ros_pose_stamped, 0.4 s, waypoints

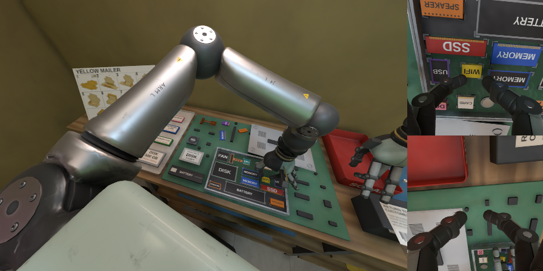R 577 -295 136, 1 0 -100, -98 -20 -1, 21, tips 0 -20 145, 23 102 129, 0 19 147, -23 102 129. L 457 -55 49, 0 2 -100, -22 97 2, 20, tips 0 18 145, 23 -100 131, 0 -19 147, -23 -101 130. Base. Head 30 48. Camera 124 38 551, 58 34 -74, 50 -86 0
right_pose: {position: {x: 0.5767, y: -0.2947, z: 0.1357}, orientation: {x: -0.776, y: 0.631, z: -0.002, w: 0.002}}
right_gripper: {position: 0.0211}
right_thumb: {thumb_x: 0.0000, thumb_y: -0.0201, thumb_z: 0.1451}
right_index: {index_x: 0.0230, index_y: 0.1024, index_z: 0.1294}
right_middle: {middle_x: 0.0000, middle_y: 0.0187, middle_z: 0.1465}
right_ring: {ring_x: -0.0230, ring_y: 0.1024, ring_z: 0.1294}
left_pose: {position: {x: 0.4573, y: -0.0546, z: 0.0488}, orientation: {x: 0.112, y: -0.994, z: -0.009, w: 0.000}}
left_gripper: {position: 0.0195}
left_thumb: {thumb_x: 0.0000, thumb_y: 0.0184, thumb_z: 0.1449}
left_index: {index_x: 0.0230, index_y: -0.1002, index_z: 0.1314}
left_middle: {middle_x: 0.0000, middle_y: -0.0188, middle_z: 0.1467}
left_ring: {ring_x: -0.0230, ring_y: -0.1008, ring_z: 0.1305}
base: {forward: 0.0000, left: 0.0000, turn_left: 0.000}
head: {pan: 0.528, tilt: 0.833}

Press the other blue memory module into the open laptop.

right_pose: {position: {x: 0.5768, y: -0.2943, z: 0.1355}, orientation: {x: -0.776, y: 0.631, z: -0.002, w: 0.001}}
right_gripper: {position: 0.0214}
right_thumb: {thumb_x: 0.0000, thumb_y: -0.0197, thumb_z: 0.1451}
right_index: {index_x: 0.0230, index_y: 0.1026, index_z: 0.1292}
right_middle: {middle_x: 0.0000, middle_y: 0.0190, middle_z: 0.1466}
right_ring: {ring_x: -0.0230, ring_y: 0.1024, ring_z: 0.1299}
left_pose: {position: {x: 0.5318, y: 0.0775, z: 0.0621}, orientation: {x: 0.178, y: -0.984, z: -0.008, w: 0.003}}
left_gripper: {position: 0.0216}
left_thumb: {thumb_x: 0.0000, thumb_y: 0.0202, thumb_z: 0.1451}
left_index: {index_x: 0.0230, index_y: -0.1027, index_z: 0.1292}
left_middle: {middle_x: 0.0000, middle_y: -0.0189, middle_z: 0.1469}
left_ring: {ring_x: -0.0230, ring_y: -0.1022, ring_z: 0.1293}
base: {forward: 0.0000, left: 0.0001, turn_left: 0.000}
